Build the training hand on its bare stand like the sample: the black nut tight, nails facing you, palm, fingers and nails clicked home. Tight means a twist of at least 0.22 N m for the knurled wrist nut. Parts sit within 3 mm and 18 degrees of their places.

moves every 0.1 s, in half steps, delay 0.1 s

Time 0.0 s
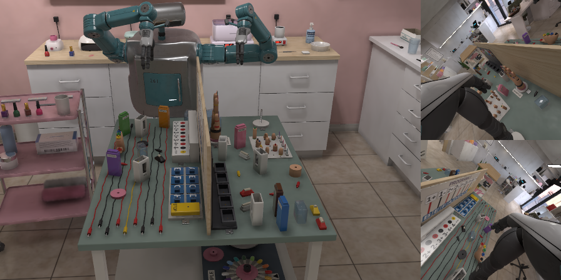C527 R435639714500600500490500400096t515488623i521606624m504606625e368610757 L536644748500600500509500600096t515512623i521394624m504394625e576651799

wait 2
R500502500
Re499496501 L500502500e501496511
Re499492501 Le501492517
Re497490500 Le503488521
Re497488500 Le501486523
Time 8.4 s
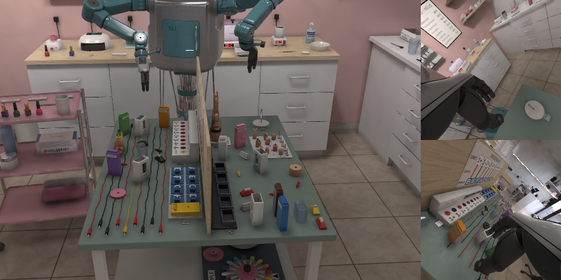C527 R426680756501600500509500400066t515507625i521587626m504588626e359599799 L551655743500600500467500406040t515481624i521425625m504426625e574576771

B468549464
B466552462
L501500501 B465555460
B464557459
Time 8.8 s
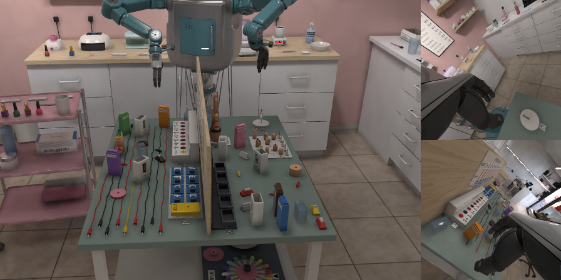C527 R440680770501600500497500400066t515507625i521587626m504588626e378599820 L563655743500600500456500410040t515481624i521425625m504426625e589576769

B463558458
B462559457
B461561456
B460562455
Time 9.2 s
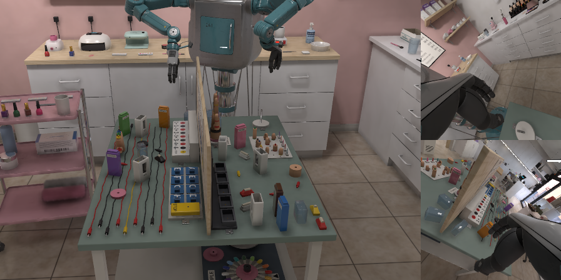C527 R459680784501600500484500401066t515507625i521587626m504588626e404599842 L578655742500600500445500417040t515481624i521425625m504426625e606576764

R501500499501500501500 B460562455
B461561455
B461561456
B461560456
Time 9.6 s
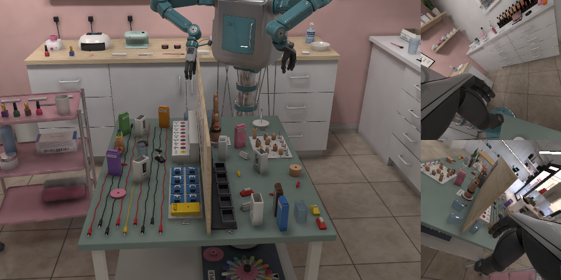C527 R481680797500600500471500404066t515507625i521587626m504588626e434599861 L593655738500600500434500425040t515481624i521425625m504426625e624576756

B462559457
B463558458
B464557459
B465554460
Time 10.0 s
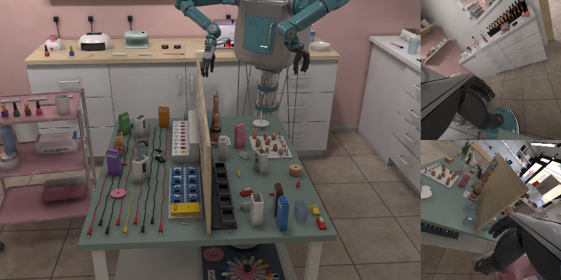C527 R503680806500600500458500409066t515507625i521587626m504588626e465599875 L606655733500600500425500434040t515481624i521425625m504426625e639576747

B466552462
B468549465
B470546467
B472542469
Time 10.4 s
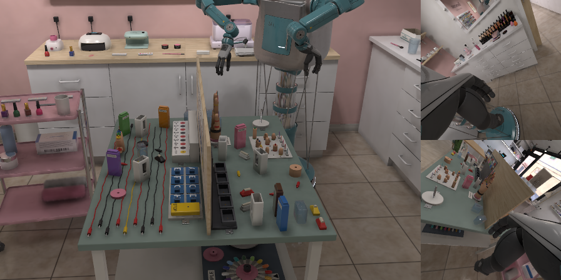C527 R523680811500600500448500414066t515507625i521587626m504588626e494599885 L618655727500600500418500443040t515481624i521425625m504426625e652576737

B474539471
B476536474
B479532476
B481528479
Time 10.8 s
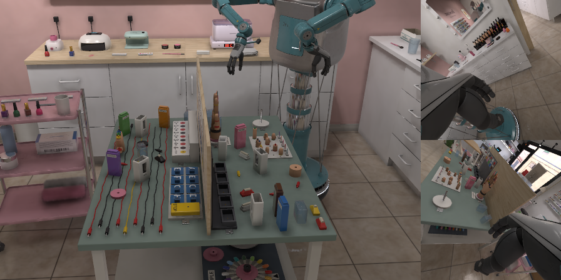C527 R539680813500600500441500419066t515507625i521587626m504588626e517599890 L626655722500600500413500451040t515481624i521425625m504426625e661576728

B484523483
B487519486
B490515489
B493510492
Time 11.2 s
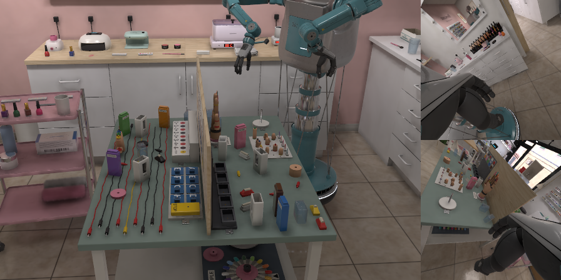C527 R548680814500600500437500422066t515507625i521587626m504588626e531599892 L630655718500600500411500455040t515481624i521425625m504426625e666576722

B496505496
B499503498
B500505498
B501511495
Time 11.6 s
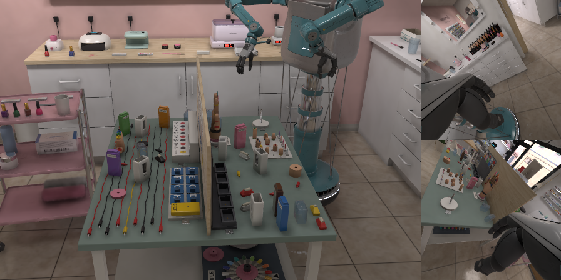C527 R550680814500600500436500423066t515507625i521587626m504588626e536599892 L630655717500600500410500456040t515481624i521425625m504426625e667576720

B502519492
B503526489
B504532486
B505538483
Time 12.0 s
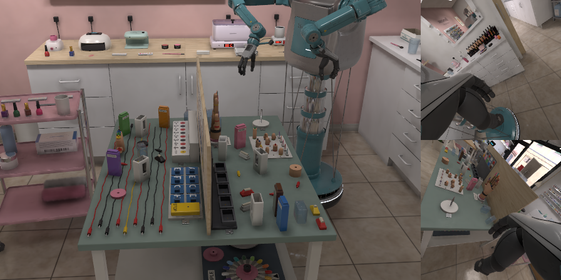C527 R553680809500600500434500425066t515507625i521587626m504588626e540599888 L631655710500600500409500459040t515481624i521425625m504426625e668576713

B506543480
B506548477
B507553475
B508558474
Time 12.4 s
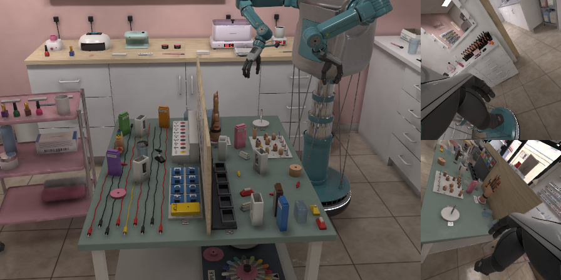C527 R558680797500600500429500429066t515507625i521587626m504588626e550599877 L630655693500600500406500465040t515481624i521425625m504426625e667576695

B509561473
B509564471
B509567469
B509569468
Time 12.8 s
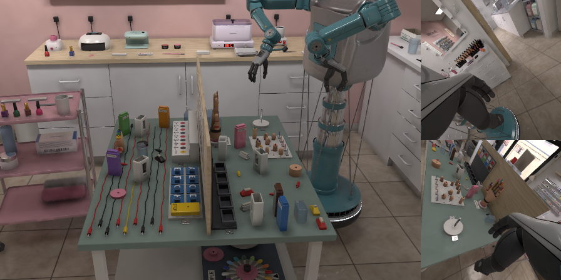C527 R566680777500600500423500436066t515507625i521587626m504588626e567599856 L627655667500600500403500474040t515481624i521425625m504426625e663576663

B510570468
B510571468
B510571468
B510570468
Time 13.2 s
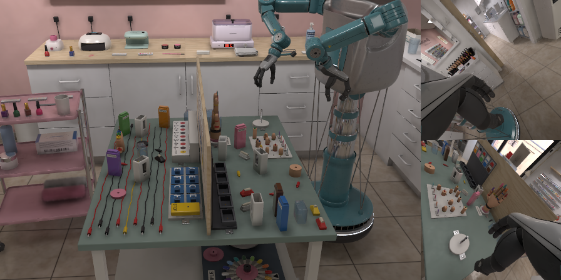C527 R571680760500600500418500443066t515507625i521587626m504588626e577599841 L622655644500600500402500483040t515481624i521425625m504426625e659576641

B510569468
B510567469
B509564471
B508561472
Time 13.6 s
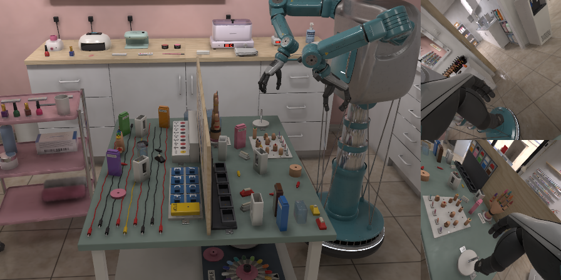C527 R574680740500600500412500452066t515507625i521587626m504588626e588599820 L614655620500600500400500492040t515481624i521425625m504426625e650576612

B508558474
B507553476
B506548478
B506543480
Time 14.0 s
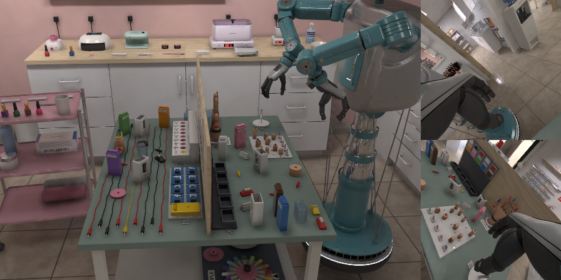C527 R576680723500600500409500459066t515507625i521587626m504588626e596599801 L606655600500600500400500500040t515481624i521425625m504426625e642576589

B505538483
B504532485
B503525488
B502519491
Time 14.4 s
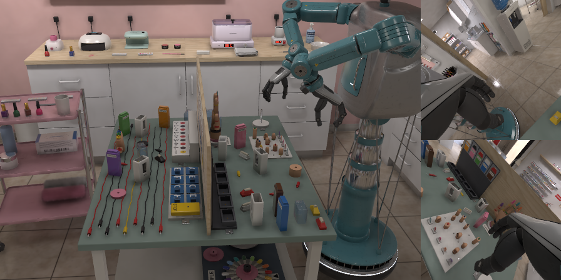C527 R576680712500600500407500463066t515507625i521587626m504588626e601599788 L600655588500600500400500505040t515481624i521425625m504426625e634576575

B501512495
B501505498
hold
hold
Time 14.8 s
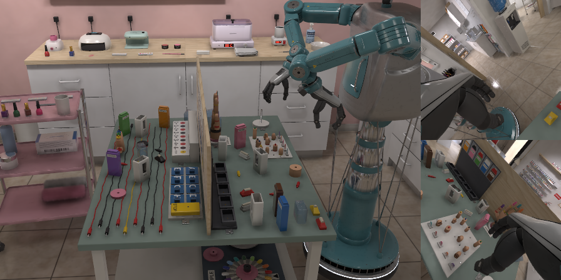C527 R576680709500600500406500465066t515507625i521587626m504588626e602599784 L598655585500600500400500506040t515481624i521425625m504426625e632576570

hold
hold
hold
B500502499
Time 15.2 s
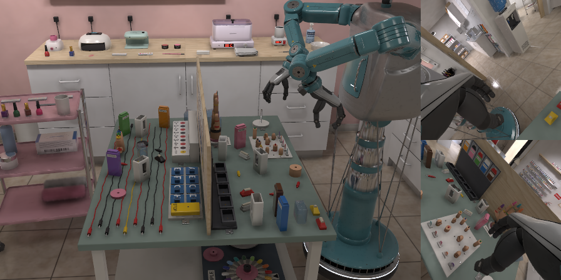C527 R576680710500600500406500465066t515507625i521587626m504588626e602599784 L598655585500600500400500506040t515481624i521425625m504426625e632576570

B499506497
B498511495
B497517493
B495522491
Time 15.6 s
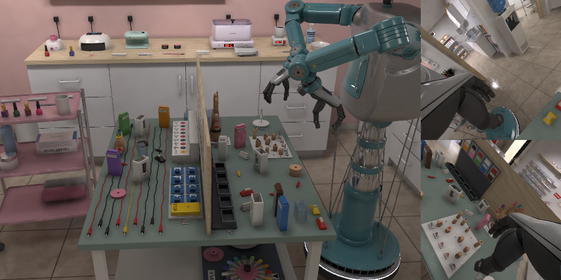C527 R577680708500600500406500466066t515507625i521587626m504588626e603599782 L598655583500600500400500507040t515481624i521425625m504426625e631576568

B494527489
B494531487
B494536485
B493540483
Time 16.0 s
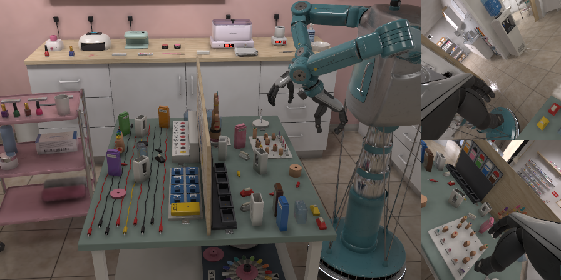C527 R581680699500600500405500469066t515507625i521587626m504588626e609599774 L597655574500600500401500511040t515481624i521425625m504426625e630576558

B492544482
B491548480
B490552478
B490556476
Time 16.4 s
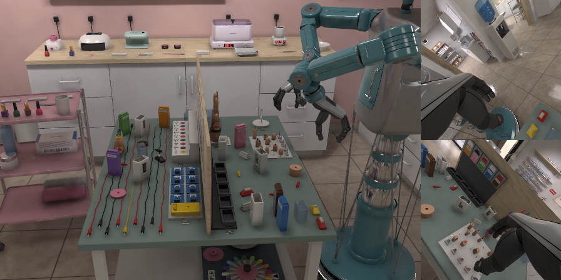C527 R586680685500600500403500475066t515507625i521587626m504588626e618599759 L594655559500600500401500517040t515481624i521425625m504426625e627576542

B490559475
B489562474
B489564474
B488566473
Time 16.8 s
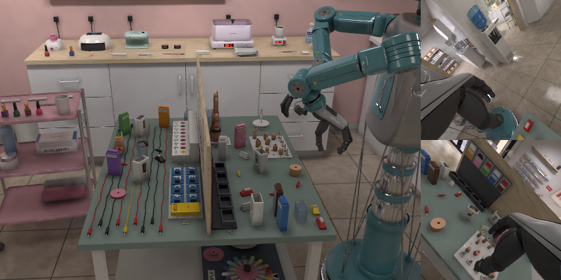C527 R591680666500600500402500482066t515507625i521587626m504588626e629599737 L590655540500600500403500525040t515481624i521425625m504426625e621576521

B488568471
B488570470
B488571470
B488572470
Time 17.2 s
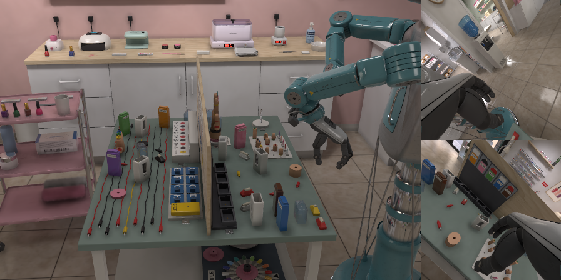C527 R595680644500600500400500491066t515507625i521587626m504588626e639599712 L583655518500600500406500533040t515481624i521425625m504426625e612576497

B488572470
B487573470
B487572470
B488572470
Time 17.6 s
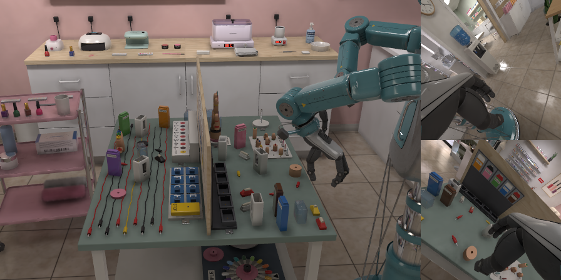C527 R597680620500600500400500500066t515507625i521587626m504588626e647599684 L573655496500600500409500542040t515481624i521425625m504426625e601576473

B488571470
B488569471
B488567472
B489565472
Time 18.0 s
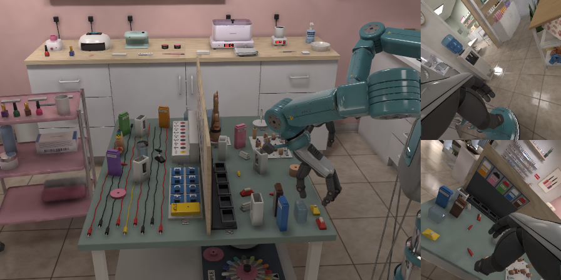C527 R597680597500600500400500509066t515507625i521587626m504588626e653599656 L562655476500600500413500550040t515481624i521425625m504426625e587576450

B489563473
B489560475
B490557476
B490554477
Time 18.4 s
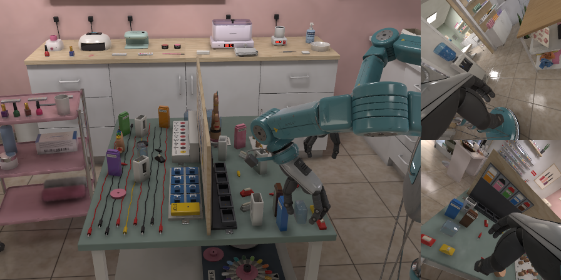C527 R595680575500600500402500518066t515507625i521587626m504588626e656599625 L550655457500600500418500557040t515481624i521425625m504426625e570576426

B491551479
B492547481
B492542482
B493538484
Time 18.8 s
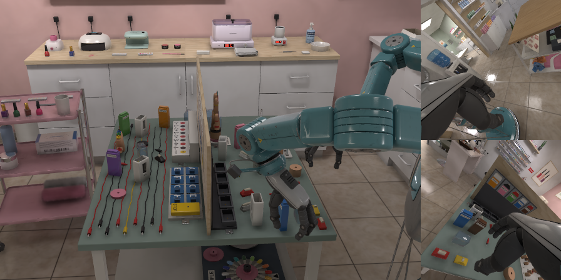C527 R593680561500600500403500524066t515507625i521587626m504588626e656599610 L541655446500600500421500562040t515481624i521425625m504426625e561576416

B494534486
B494529488
B495524490
B496519492
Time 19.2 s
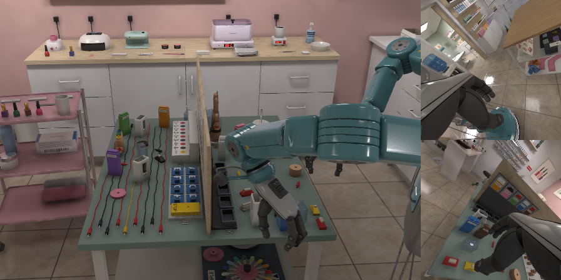C527 R591680550500600500404500528066t515507625i521587626m504588626e656599596 L534655438500600500424500565040t515481624i521425625m504426625e552576406

B497514494
B498509496
hold
B500503498
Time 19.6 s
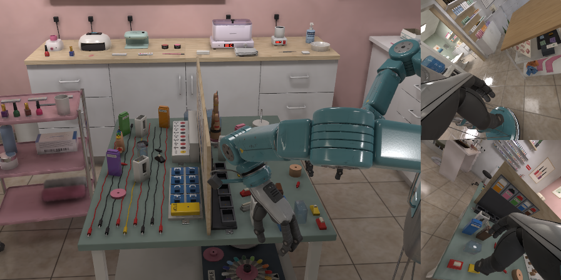C527 R590680546500600500404500529066t515507625i521587626m504588626e656599590 L531655435500600500425500566040t515481624i521425625m504426625e548576402

B501506495
B501511492
B501516489
B501521485
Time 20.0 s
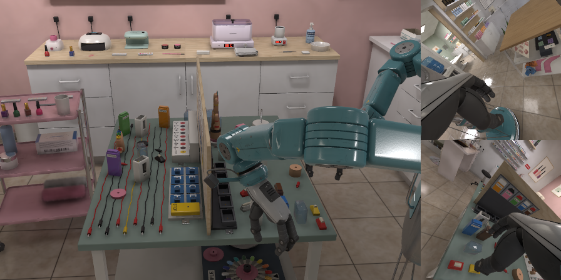C527 R589680545500600500405500531066t515507625i521587626m504588626e656599588 L529655435500600500426500567040t515481624i521425625m504426625e546576402

B501525481
B501530478
B502534475
B502538472
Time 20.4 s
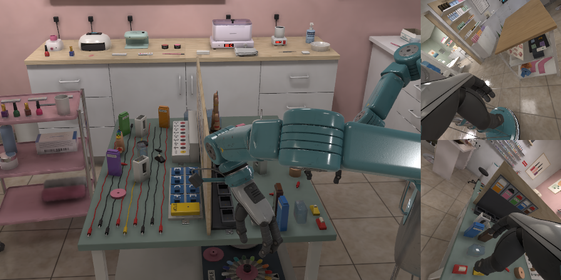C527 R587680541500600500407500537066t515507625i521587626m504588626e656599580 L520655434500600500430500572040t515481624i521425625m504426625e536576400

B503542469
B503546466
B504550463
B504554460
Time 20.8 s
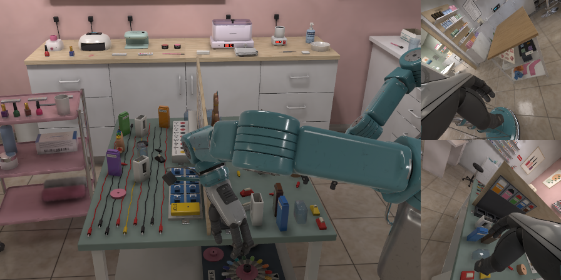C527 R582680533500600500411500546066t515507625i521587626m504588626e655599566 L505655433500600500438500578040t515481624i521425625m504426625e518576398

B504557458
B504559456
B505562454
B505565452
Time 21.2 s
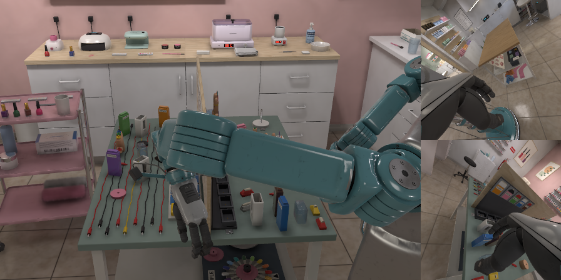C527 R575680523500600500418500557066t515507625i521587626m504588626e651599547 L485655435500600500449500586040t515481624i521425625m504426625e494576398

B506567451
B506569449
B506570448
B506571447
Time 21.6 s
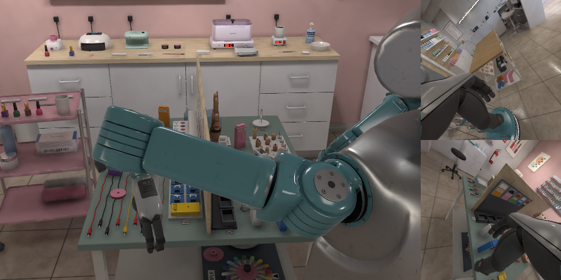C527 R563680512500600500429500570066t515507625i521587626m504588626e641599520 L459655441500600500464500593040t515481624i521425625m504426625e459576404

B506573446
B506574445
B507574445
B507573446
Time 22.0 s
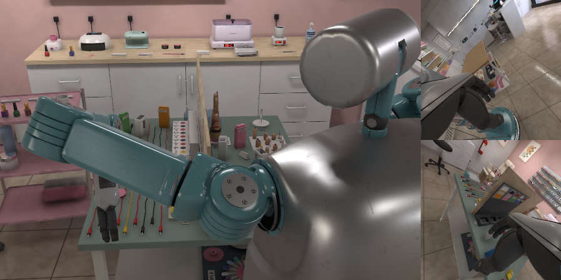C527 R552680505500600500440500580066t515507625i521587626m504588626e632599503 L438655449500600500478500598040t515481624i521425625m504426625e436576411

B506573446
B506573446
B506572447
B506571448
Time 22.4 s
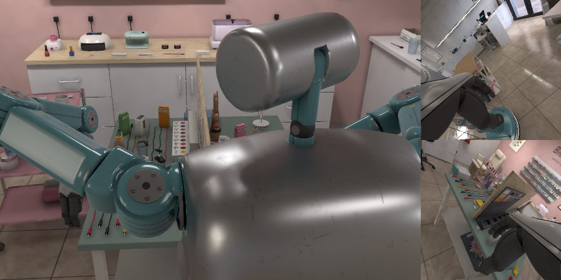C527 R538680499500600500454500589066t515507625i521587626m504588626e617599484 L417655463500600500495500600040t515481624i521425625m504426625e408576426

B506569449
B506567450
B505565452
B505563453
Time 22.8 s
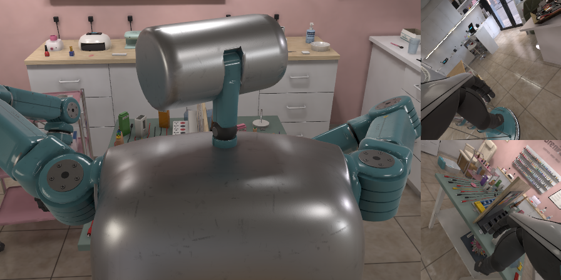C527 R524680495500600500469500595066t515507625i521587626m504588626e600599468 L399655478500600500511500599040t515481624i521425625m504426625e385576443

B505560455
B504557458
B504553461
B504550463
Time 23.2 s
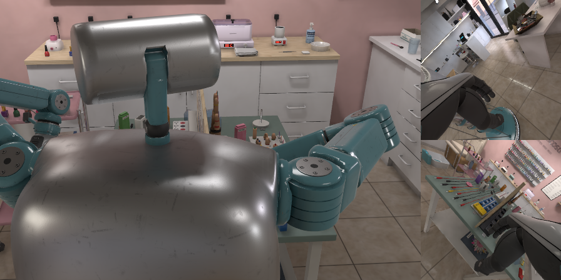C527 R512680494500600500482500598066t515507625i521587626m504588626e583599456 L385655494500600500524500597040t515481624i521425625m504426625e366576461

B503547465
B502543468
B502539471
B502534474
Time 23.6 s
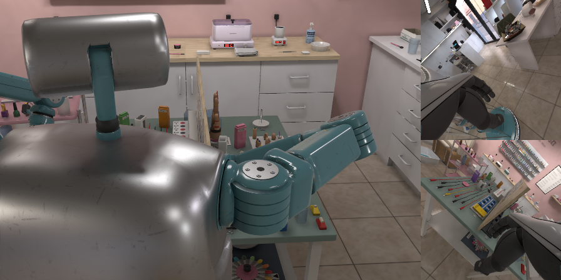C527 R502680494500600500492500600066t515507625i521587626m504588626e568599449 L377655507500600500534500594040t515481624i521425625m504426625e354576477

B502530478
B502526481
B501521485
B501516488
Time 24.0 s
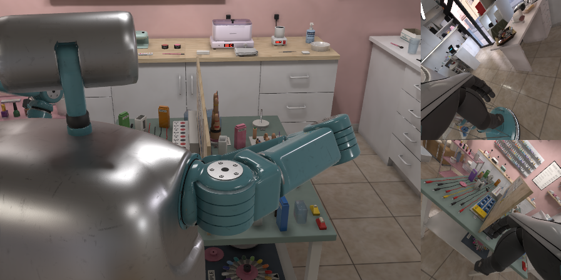C527 R496680494500600500499500600066t515507625i521587626m504588626e559599445 L372655516500600500540500592040t515481624i521425625m504426625e347576489

B500511491
B500507495
hold
hold
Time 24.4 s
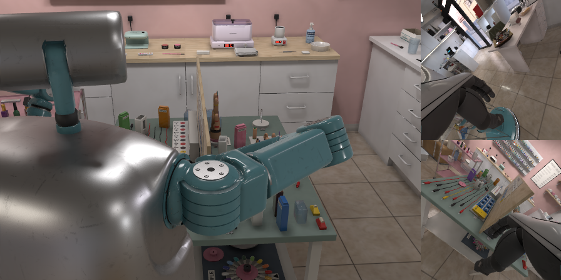C527 R494680495500600500501500600066t515507625i521587626m504588626e554599443 L370655519500600500542500591040t515481624i521425625m504426625e344576493

hold
hold
hold
hold
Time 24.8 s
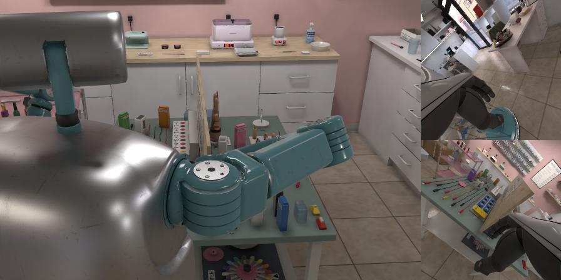C527 R494680495500600500501500600066t515507625i521587626m504588626e555599443 L371655519500600500542500591040t515481624i521425625m504426625e344576493

B500502499
B500507496
B501513493
B502519490
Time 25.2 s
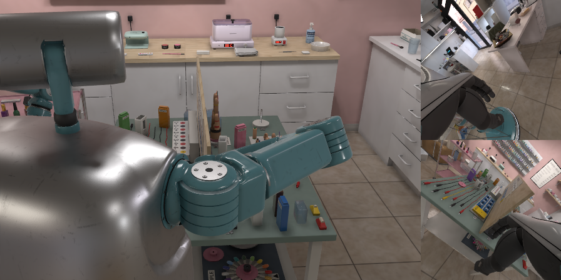C527 R494680495500600500501500600066t515507625i521587626m504588626e554599443 L370655520500600500543500590040t515481624i521425625m504426625e343576494

B502526486
B502532483
B503537480
B504542477
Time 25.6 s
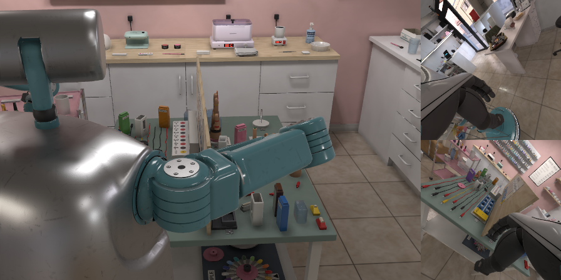C527 R486680497500600500506500600066t515507625i521587626m504588626e545599443 L364655528500600500547500588040t515481624i521425625m504426625e337576502

B504547474
B504552472
B505556470
B506559468
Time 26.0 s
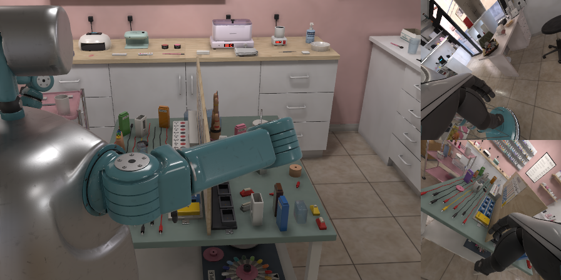C527 R474680502500600500514500599066t515507625i521587626m504588626e529599443 L355655542500600500554500584040t515481624i521425625m504426625e326576518

B506562466
B506565464
B507568463
B507570462
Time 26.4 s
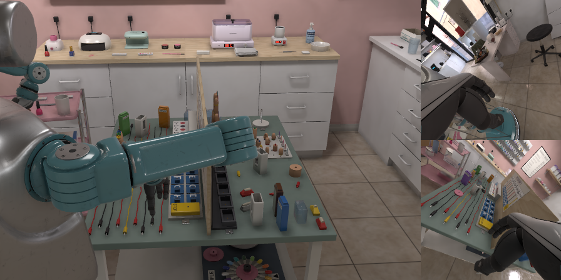C527 R459680509500600500525500597066t515507625i521587626m504588626e508599445 L345655562500600500562500578040t515481624i521425625m504426625e314576541

B507571462
B507572461
B507572461
B507572461
